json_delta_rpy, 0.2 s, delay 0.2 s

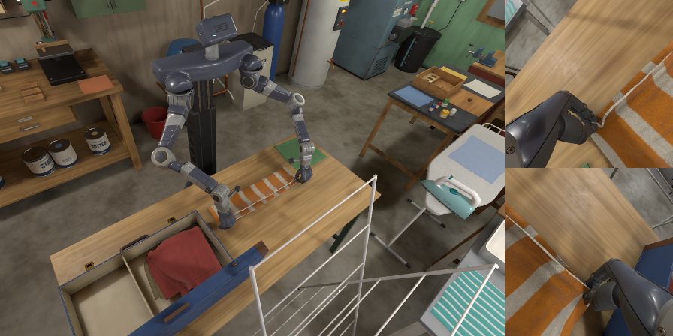R 531 -257 30, -42 -5 -91, 90 12 -42, 0, tips 13 42 124, 22 50 125, 6 52 126, -13 49 122, -28 51 110. L 542 261 30, -42 6 -91, -90 12 42, 0, tips 17 -40 124, 23 -54 126, 7 -51 126, -13 -50 122, -28 -51 109. Base. Camera 1129 -682 1235, -49 47 -73, 62 78 9

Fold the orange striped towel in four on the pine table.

{"right": {"grip": 0.35, "thumb": {"thumb_x": 0.2, "thumb_y": -2.0, "thumb_z": 0.0}, "index": {"index_x": -2.4, "index_y": 3.2, "index_z": -1.0}, "middle": {"middle_x": -1.2, "middle_y": 7.1, "middle_z": 0.0}}, "left": {"grip": 0.34, "thumb": {"thumb_x": -0.1, "thumb_y": 1.4, "thumb_z": 0.1}, "index": {"index_x": -1.6, "index_y": -2.2, "index_z": -1.4}, "middle": {"middle_x": -1.9, "middle_y": 0.0, "middle_z": -1.7}, "ring": {"ring_x": -0.1, "ring_y": -1.0, "ring_z": 0.3}, "little": {"little_x": 0.6, "little_y": -1.8, "little_z": -0.2}}}
